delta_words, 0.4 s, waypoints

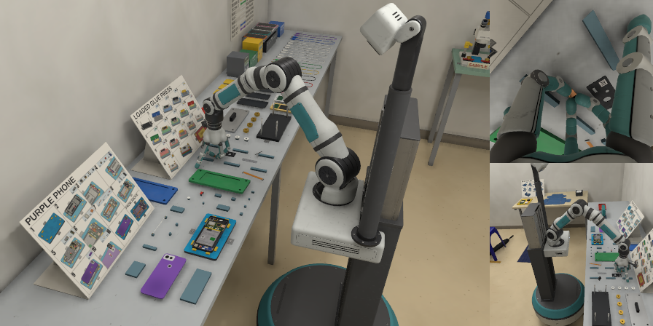R -118 1032 1539, 0 100 0, 92 0 -38, 12, tips 0 -13 132, 107 -35 134, 8 12 132, -8 11 132, -108 -35 134. Base. Camera 1033, 0 57 82, 100 -1 0

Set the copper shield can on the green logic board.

R right 3 up 38 near 40 ccw 8 close 12t500503500i495502503m499498500r502498500l501501501 B500500500
